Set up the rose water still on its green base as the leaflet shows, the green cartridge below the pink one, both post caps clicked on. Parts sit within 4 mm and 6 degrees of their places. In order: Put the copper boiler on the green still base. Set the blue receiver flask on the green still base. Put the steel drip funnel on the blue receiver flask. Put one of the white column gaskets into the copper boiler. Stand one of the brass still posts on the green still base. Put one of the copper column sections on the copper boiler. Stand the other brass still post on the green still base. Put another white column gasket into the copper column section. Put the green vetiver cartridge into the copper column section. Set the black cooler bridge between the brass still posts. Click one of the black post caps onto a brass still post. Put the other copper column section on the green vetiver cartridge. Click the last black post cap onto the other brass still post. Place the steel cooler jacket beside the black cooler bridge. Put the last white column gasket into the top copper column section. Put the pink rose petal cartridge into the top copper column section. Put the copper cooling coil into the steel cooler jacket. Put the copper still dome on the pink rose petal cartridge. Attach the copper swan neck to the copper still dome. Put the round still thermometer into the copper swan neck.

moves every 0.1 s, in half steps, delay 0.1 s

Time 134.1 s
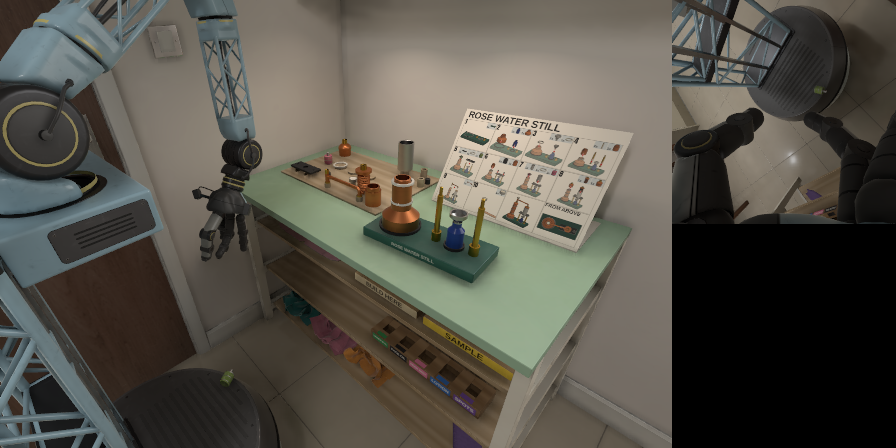C531 R412634442469582453513553584048t500463676i530625657m500535678r470624657e427460473

R481556462485526480500e481562548
R482560467486526478500e483568547
R485562470486528478500
R489564475486528478500
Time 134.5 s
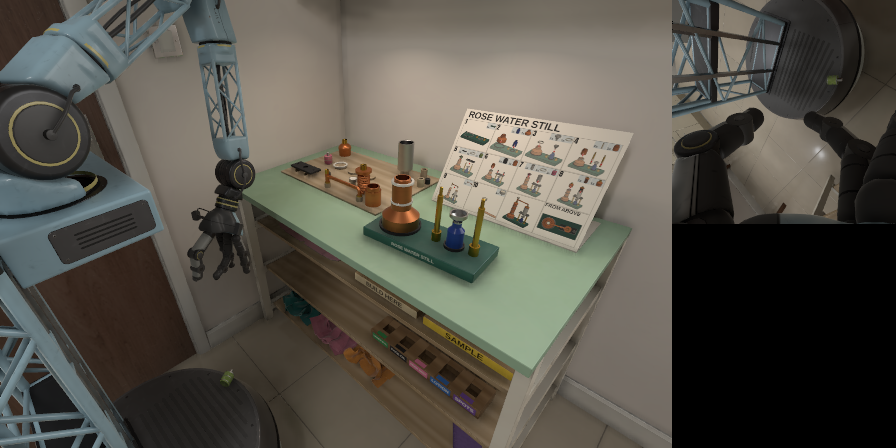C531 R408645435471582450537558573048t500463676i530625657m500535678r470624657e423473483

R490566480486528478500
R492568487486526478500
R494568488487526476500
R496570492487528476500
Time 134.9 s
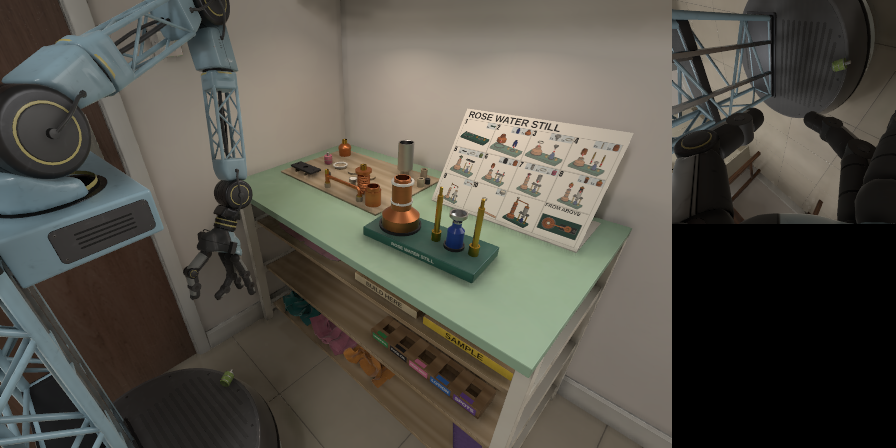C531 R406659431473581447559557557048t500463676i530625657m500535678r470624657e420489492

R496570495487528476500
R498570496487528476500
R498570496489526475500
R499570494489526475500
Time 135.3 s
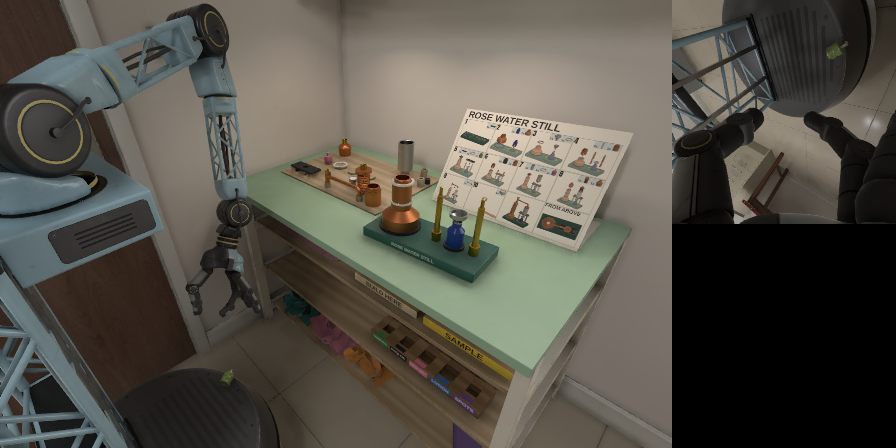C531 R406673429476580444577550538048t500463676i530625657m500535678r470624657e414505499

R498572496490526476500
R498572496490526476500
R500570497490526476500
R500570497489526475500
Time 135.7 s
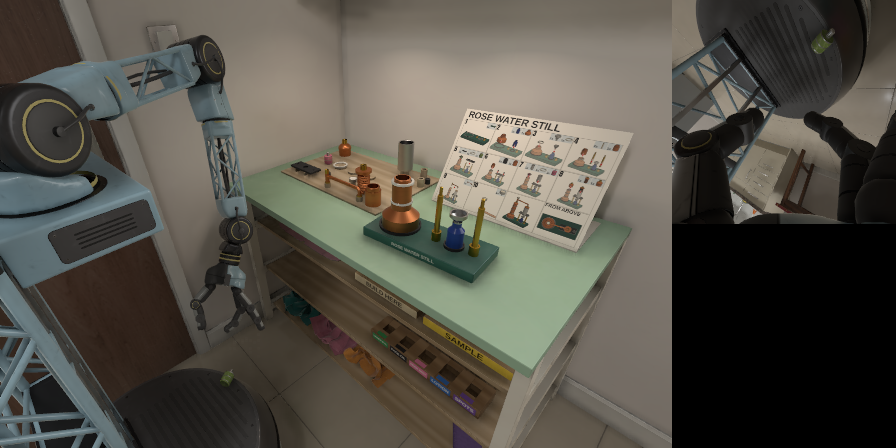C531 R405688429479579442590538519048t500463676i530625657m500535678r470624657e407522503

R498570496489528475500e447582509
R496570495491526474500
R498570496491526474500
R500570497491526474500
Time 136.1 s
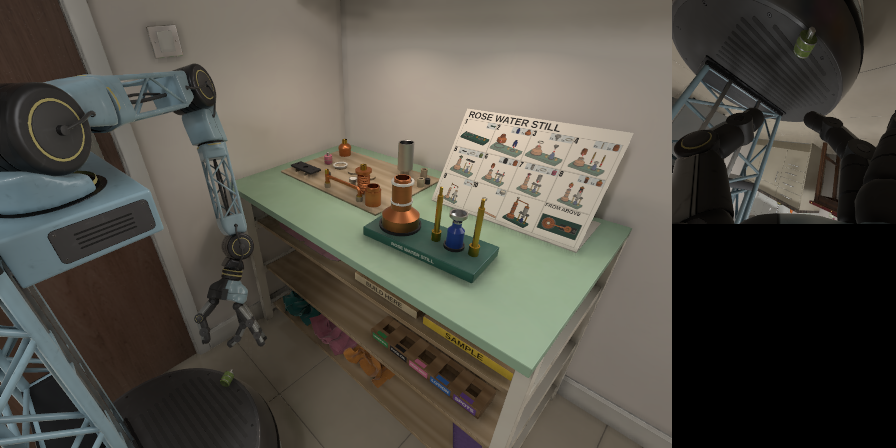C531 R405702428481578440597522499048t500463676i530625657m500535678r470624657e397539505

R498570496491526474500
R498566496491524474500
R501558496494520478500
R500536497498512486500
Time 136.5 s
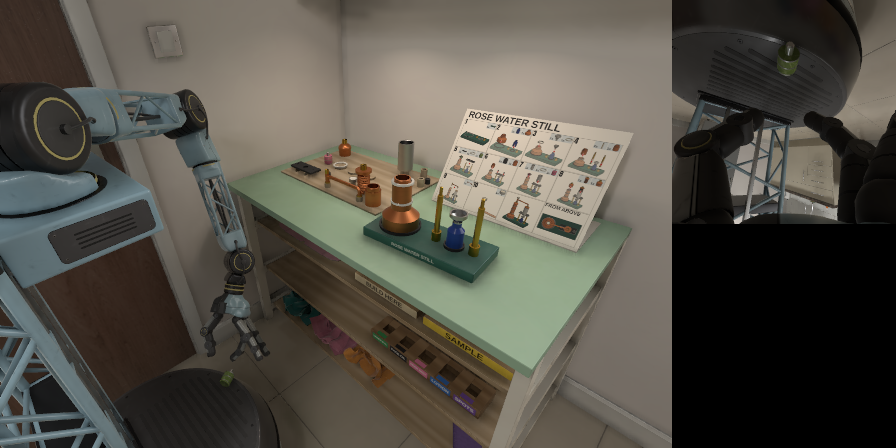C531 R405716427484576437598504480048t500463676i530625657m500535678r470624657e387555504

R500514500
hold
R499500502500500500500
hold
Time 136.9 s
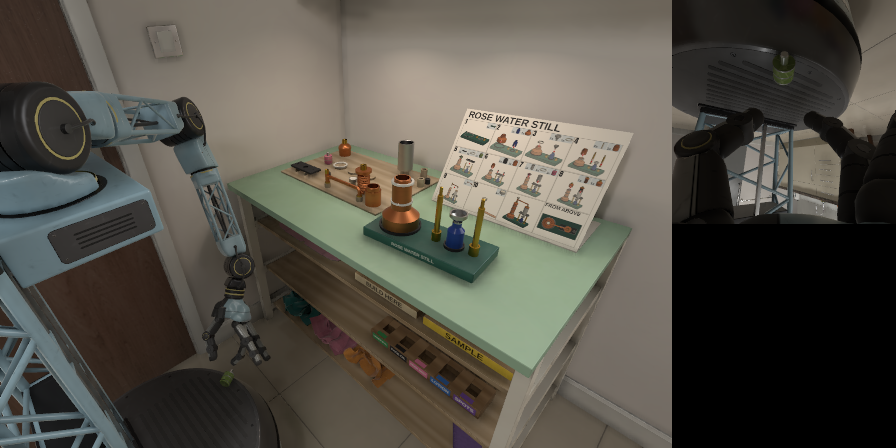C531 R405719427485577438597500476048t500463676i530625657m500535678r470624657e384560503

hold
hold
Re509494501
Re532492500
Re552486500
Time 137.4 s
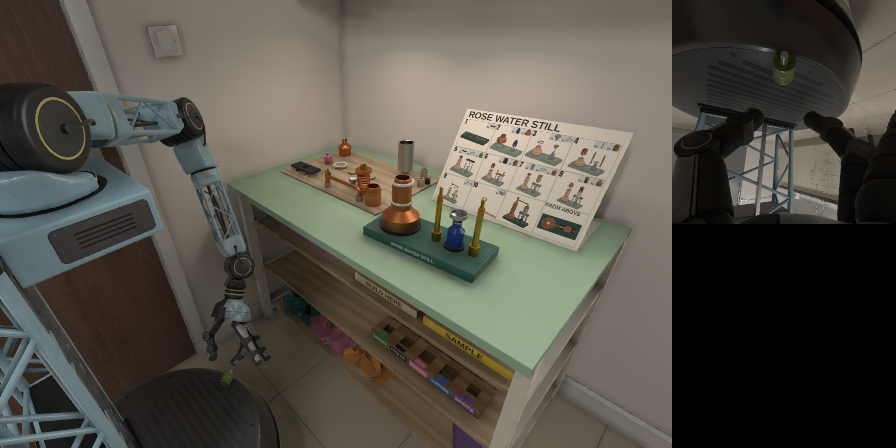C531 R405719427485577438597500476048t500463676i530625657m500535678r470624657e384560503

Re557486499
Re554490497
R500498500e552490496
Re551490494
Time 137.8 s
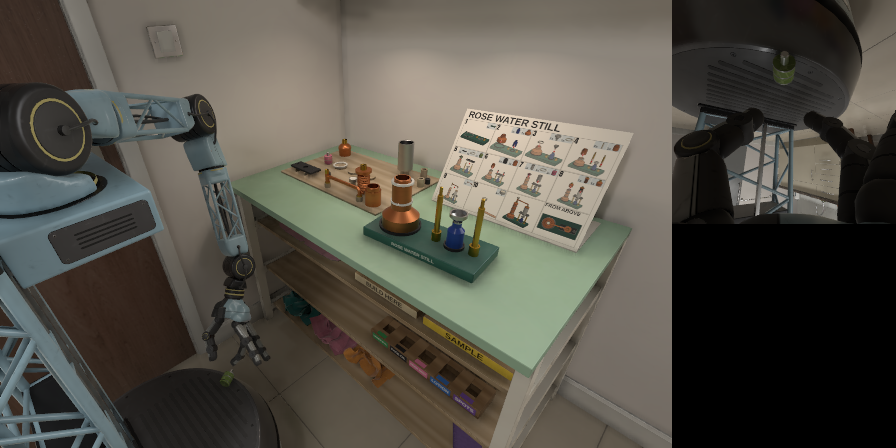C531 R405719427485577438597500476048t500463676i530625657m500535678r470624657e394557502

Re546494494
Re545496493
Re545494493
Re543494491
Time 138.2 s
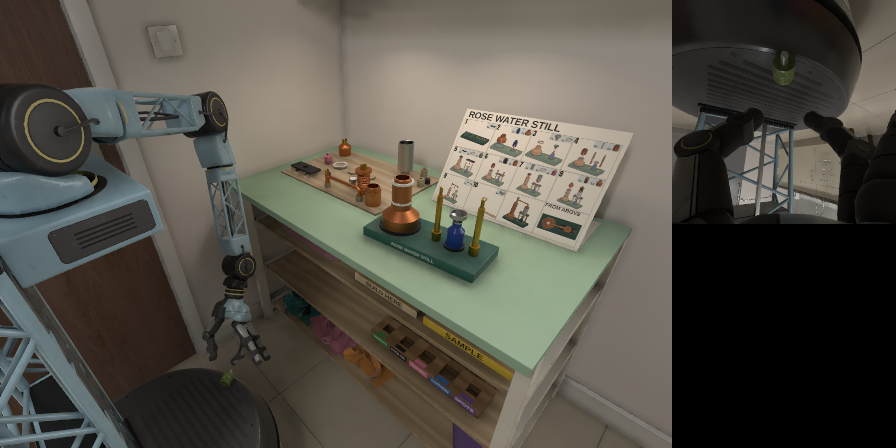C531 R405719427485577438597500476048t500463676i530625657m500535678r470624657e404555501

Re541498490
Re539496491
Re539496491
Re537498490
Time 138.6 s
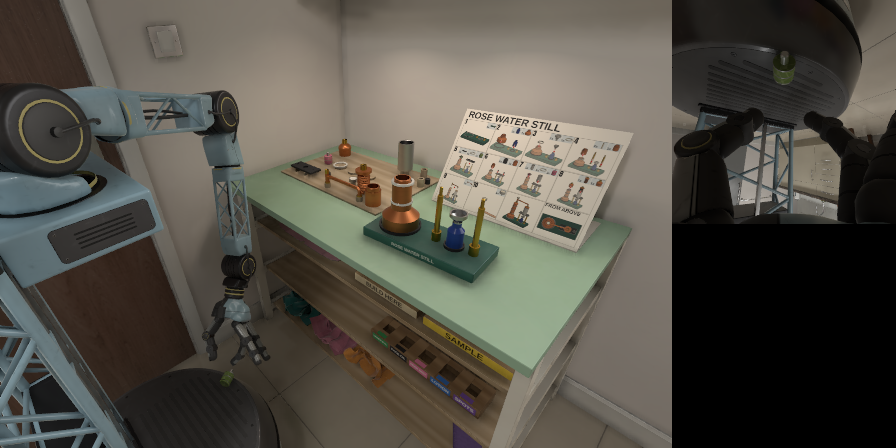C531 R405719427485577438597500476048t500463676i530625657m500535678r470624657e412554500

Re537496490
Re538498488
Re539502486
R500518500
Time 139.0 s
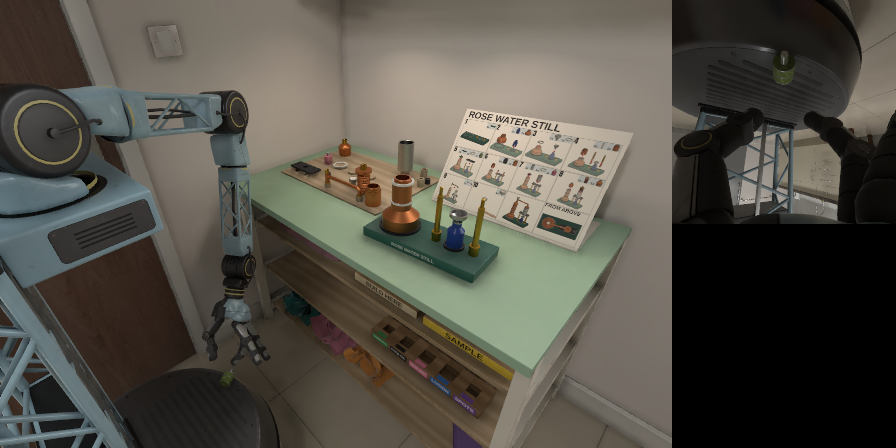C531 R405719427485577438597500476048t500463676i530625657m500535678r470624657e420554498

R501542498
R500560497
R501564498
R500560500e500556483
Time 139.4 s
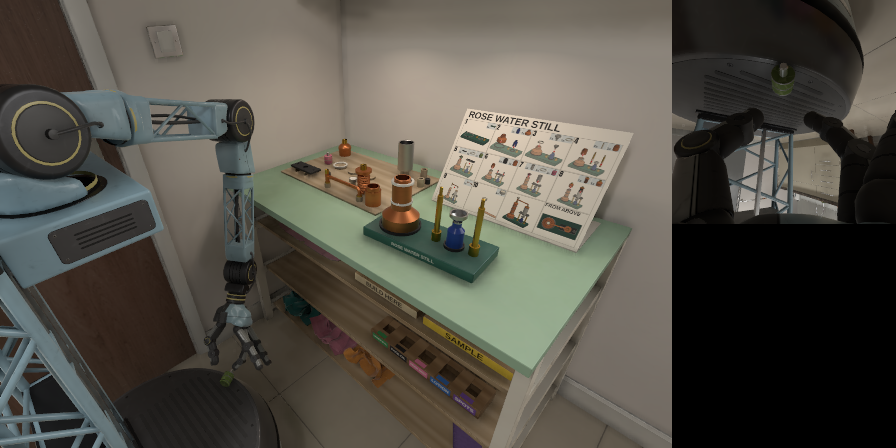C531 R405726427484576437597500476048t500463676i530625657m500535678r470624657e422560495

R500554500e503552482
R500542500
R500532500
R500518500
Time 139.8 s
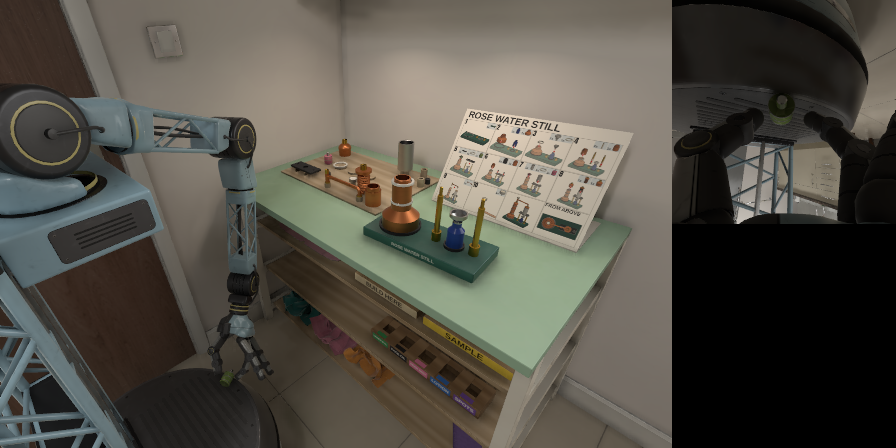C531 R405737427484576437597500476048t500463676i530625657m500535678r470624657e422571492

hold
hold
hold
Rt500502500m500497500
Rt500505500m500493500
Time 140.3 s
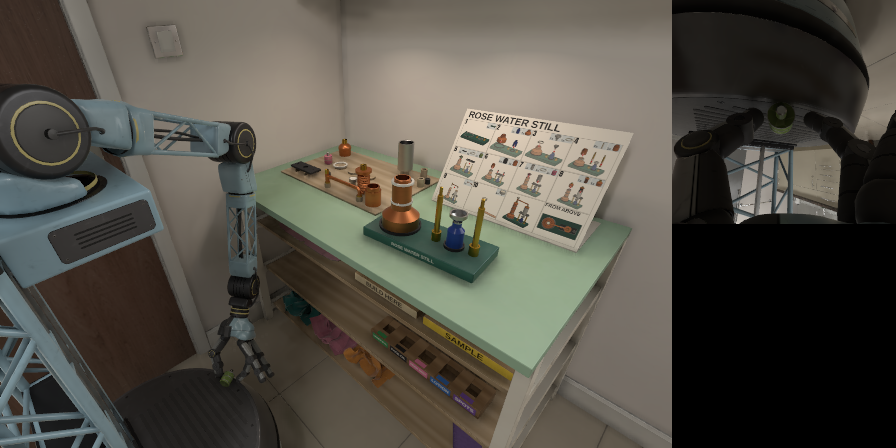C531 R405739427485577438597500476048t500463676i530625657m500535678r470624657e422573491

Rt500509500m500490500
Rt500511500m500489500
Rt500511500m500494500
Rt500504500m500494500
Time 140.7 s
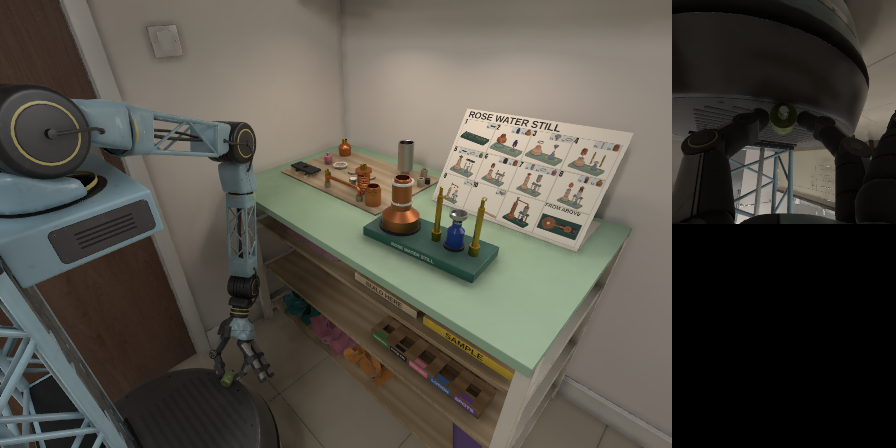C531 R405739427485577438597500476030t500471676i530625657m500525679r470624657e422573491

Rt500501499i500499501m500494498r500500501
Rt500505497i500496503m500485494r500497503
Rt500511496i500492507m500478491r500493506
R500498500t500513496i500492507r500493506
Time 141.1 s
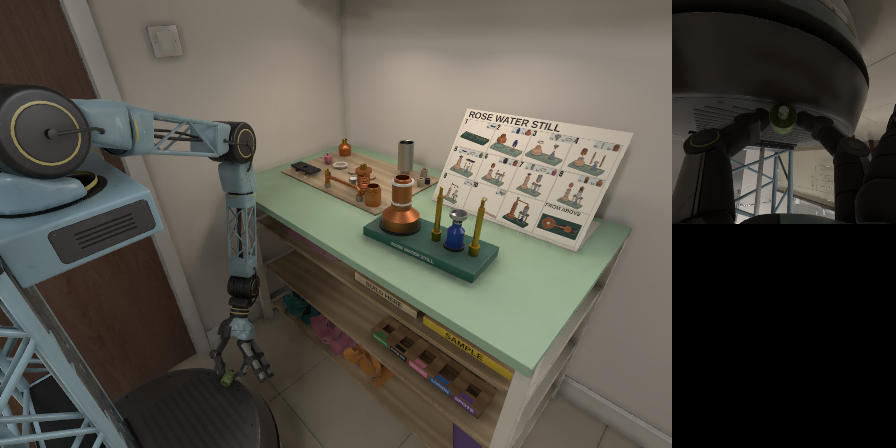C531 R405739427485577438597500476028t500472676i530622659m500523678r470623658e422573491

R500490500t500514496i500492506r500492506
R500482500i500492506r500492506
R500472500i500492505r500492506
R500476500i500492505r500492505
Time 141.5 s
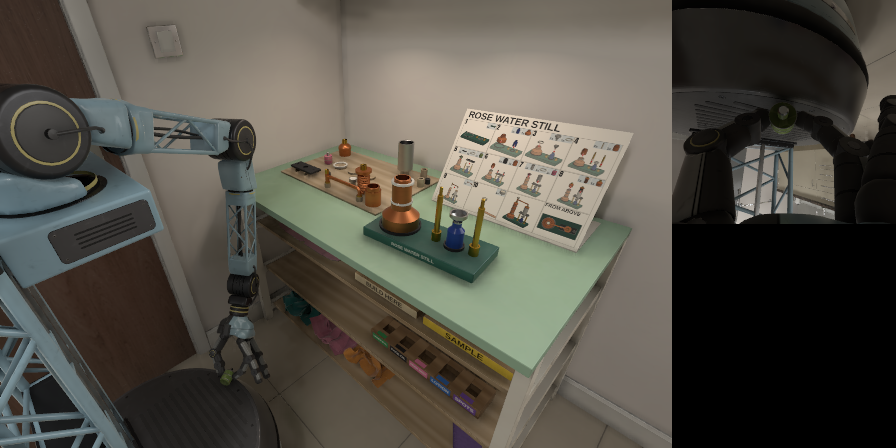C531 R405737427485577438597500476027t500473675i530613667m500523678r470614666e422571492

R501486498i500492505r500492505
Ri500492505r500492505
Ri500493504r500492505
Rr500492505
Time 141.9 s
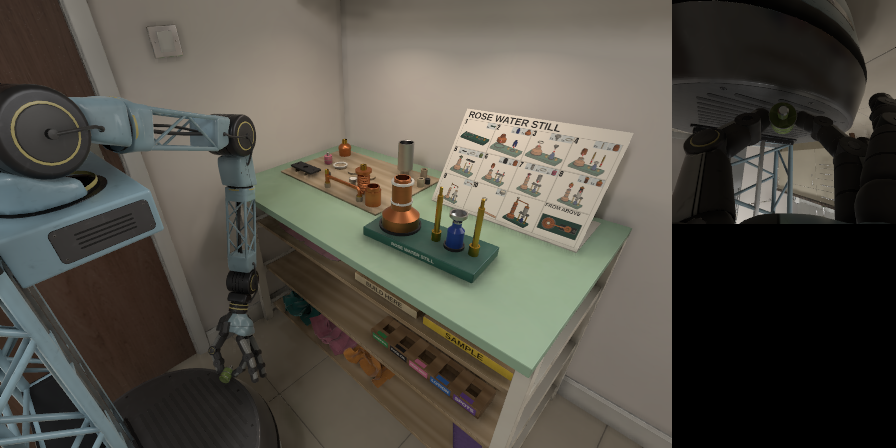C531 R405734427485577438597500476027t500473675i530603673m500523678r470604672e422568493

R499496502
R499482502i500497501r500497501
R502462501
R502444501
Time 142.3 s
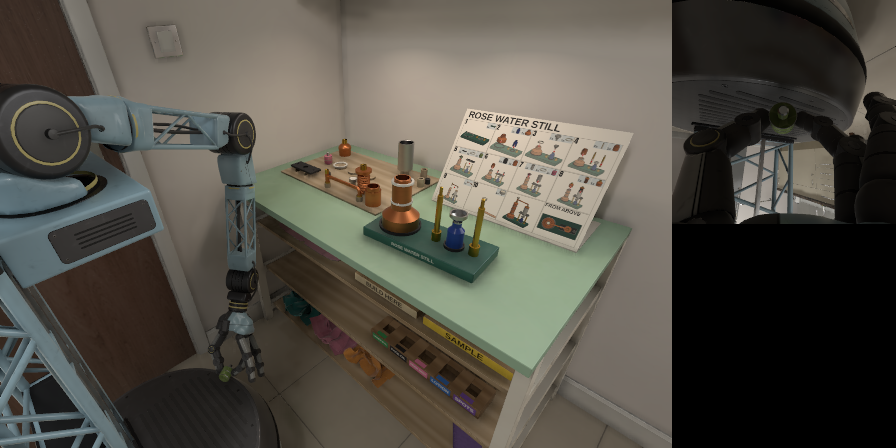C531 R405732427485577438597500476027t500473675i530599675m500523678r470597676e422567493

R503432502i500497501r500498501
R500422503
R502412501
R502402504
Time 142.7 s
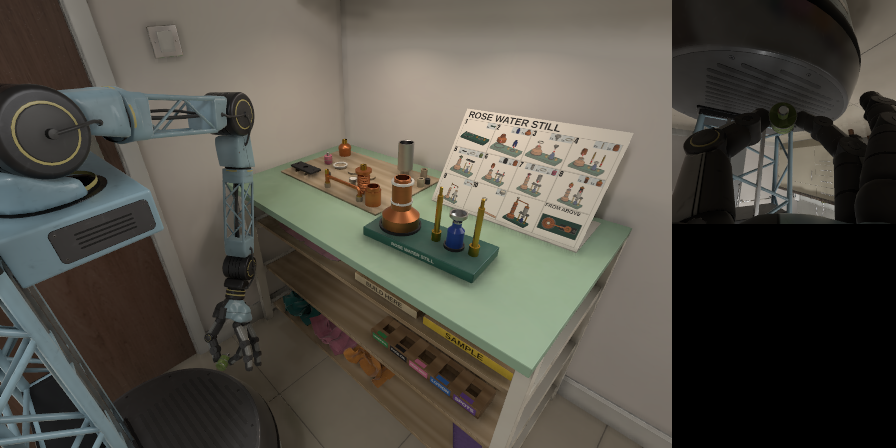C531 R405718427485577438597500476027t500473675i530595676m500523678r470596676e423554496

R503394502e510400507
R502392504e507394505
R503392502
R502392504
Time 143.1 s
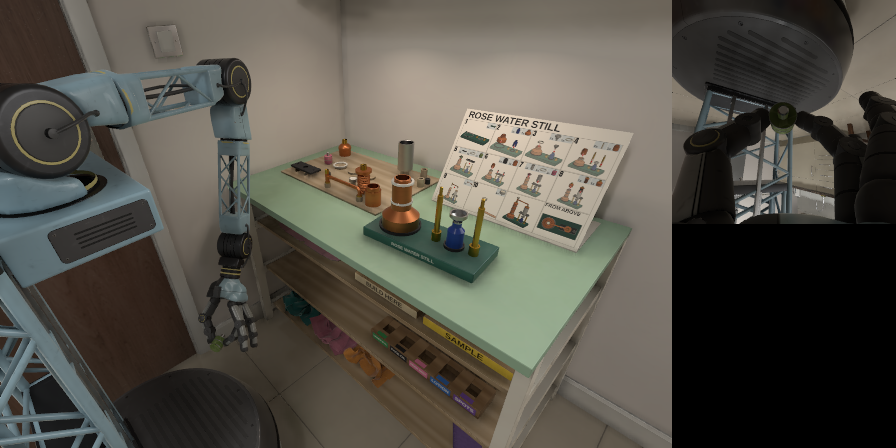C531 R406697428485577439597500476027t500473675i530595676m500523678r470595676e424534498

R503392502
R502392504e500392486
R504392505e502390480
R504392505497498500500e499390474
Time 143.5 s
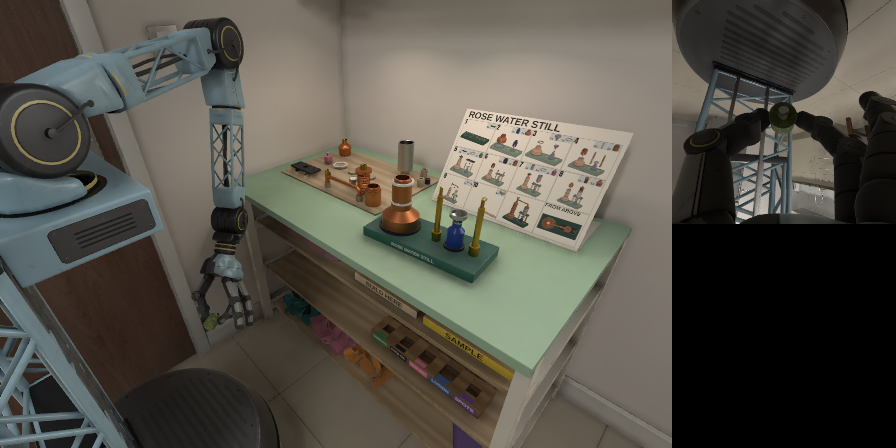C531 R406675429485577439597500476027t500473675i530595676m500523678r470595676e423512497

R503394507499498502500e494388471
R505404521506500499500e490388466
R510416537514502498500e489388460
R516436560525502493500e488392455
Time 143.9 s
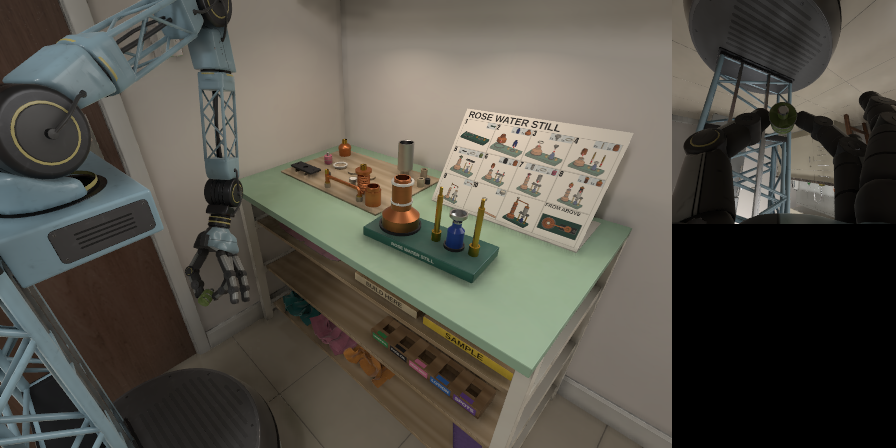C531 R407654432486579441597500476027t500473675i530595676m500523678r470595676e422488491

R520450578531502490500e488400452
R522452587534500490500
R523448588536500491500
R524446586537502490500
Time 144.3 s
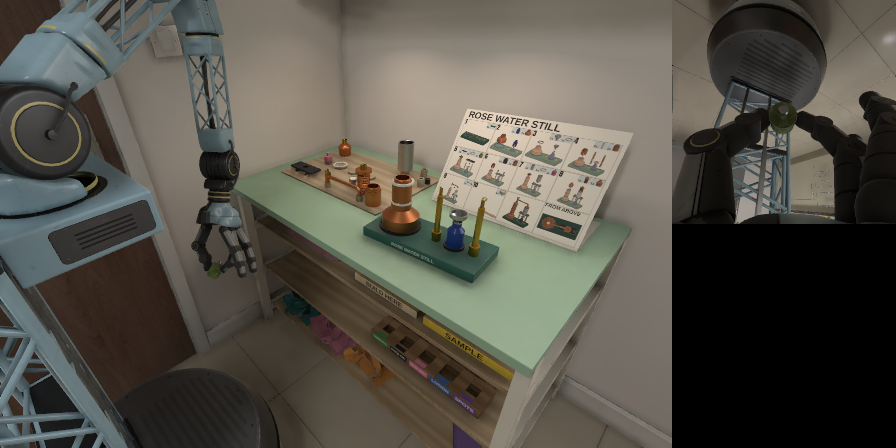C531 R411644448490591460597499476027t500473675i530595676m500523678r470595676e419468482

R526444585535502488500
R523442581533502489500
R522438582531502490500
R523436578531502490500
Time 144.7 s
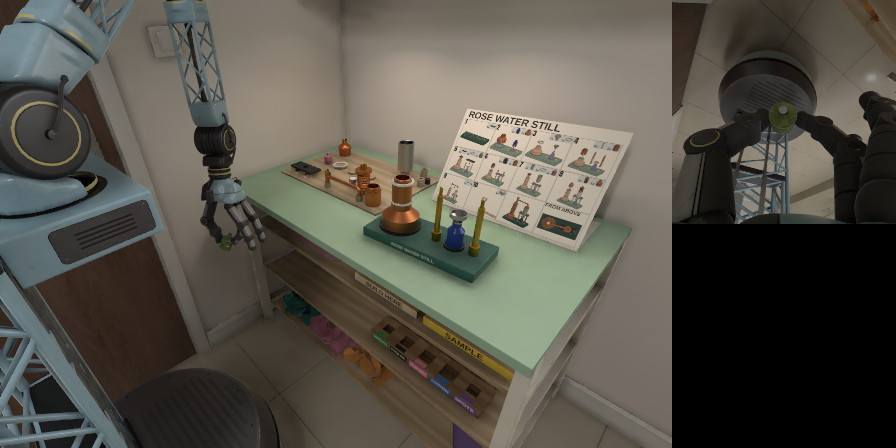C531 R416632465497598482597498474027t500473675i530595676m500523678r470595676e414451471

R523434578531502490500
R523436578531502490500
R526436580531500490500
R529436577531500490500
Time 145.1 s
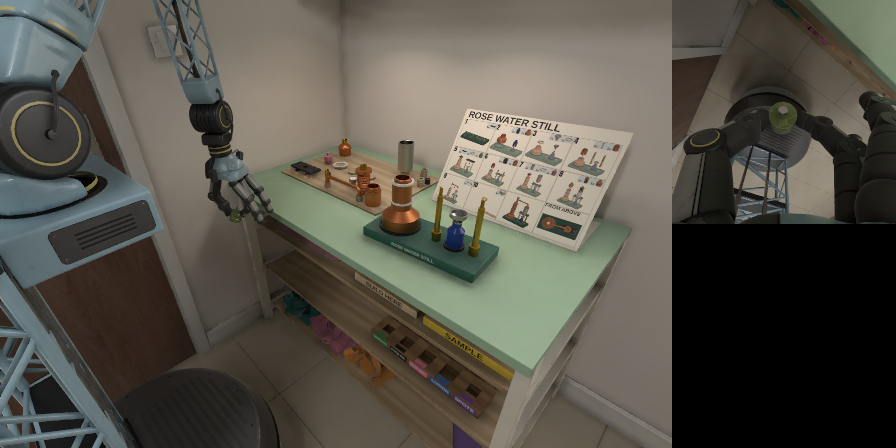C531 R421619482504600504596498472027t500473675i530595676m500523678r470595676e409438459

R531434574531502490500
R539436570531502490500
R549442569531502490500m500481494r500499500
R562466569533502489500e517496490
